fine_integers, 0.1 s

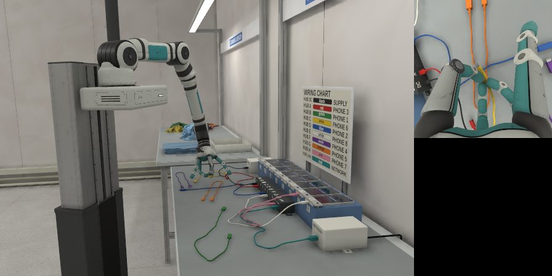R 279 423 909, 26 -39 -88, -49 73 -47, 9, tips 0 -11 130, 98 -32 142, 9 10 132, -9 10 132, -93 -30 143. Base. Camera 730 -1177 1366, -27 95 -16, 96 27 -3
27909,42307,90908,-8551,27907,-7012,941,0,-1107,12997,9755,-3162,14155,931,1043,13160,-871,972,13187,-9288,-3018,14311,0,0,0

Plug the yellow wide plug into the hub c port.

29546,40700,90925,-11105,26457,-6815,662,0,-1098,13001,10189,-3314,13757,678,928,12997,-704,947,13042,-9293,-3026,14305,10,1,-1
